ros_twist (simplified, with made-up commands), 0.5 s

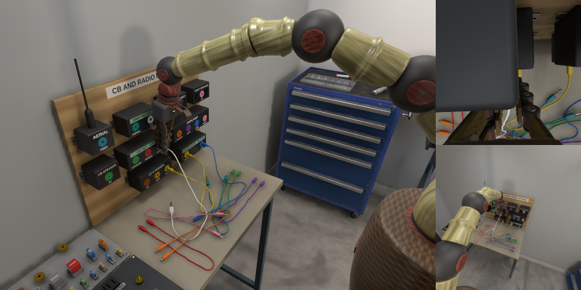R 850 196 226, 21 2 -98, 10 -99 0, 12. Camera 158 736 743, 55 -66 -52, -77 -64 1

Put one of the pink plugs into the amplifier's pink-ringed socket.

twist: {linear: {x: -0.001, y: 0.000, z: 0.001}, angular: {x: 0.00, y: 0.00, z: 0.00}}
gripper: {position: 0.023}
